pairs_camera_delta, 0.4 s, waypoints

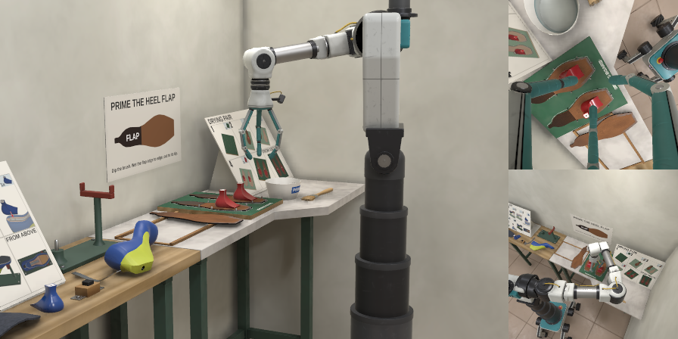R 18 -46 2456, 0 98 18, 7 18 -98, 59, tips 0 -36 199, 31 18 199, -31 18 199. Base. Camera 543, -1 -99 -17

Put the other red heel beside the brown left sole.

position x=+16 y=-15 z=-17 rotation rx=-0.3 ry=+0.1 rz=-0.5 grip=+1 thumb thumb_x=+0 thumb_y=+0 thumb_z=+0 index index_x=+0 index_y=+0 index_z=+0 middle middle_x=+0 middle_y=+0 middle_z=+0 | base forward=+0 left=+0 turn_left=+0.0
